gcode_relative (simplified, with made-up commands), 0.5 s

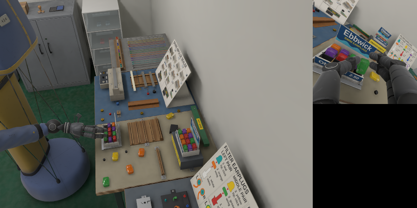R 623 -275 99, 95 17 -28, 30 -80 52, 23, tips 0 -23 177, 15 21 178, -15 24 179. Base. Camera 1050 -1227 1188, -10 74 -67, 99 10 -3

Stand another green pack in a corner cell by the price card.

G91 G1 X4.8 Y2.9 Z-12.1 A0.0 B0.0 C0.0 S8.2
M100 (index) 0.0 1.2 -0.1
M100 (middle) 0.0 1.2 0.1
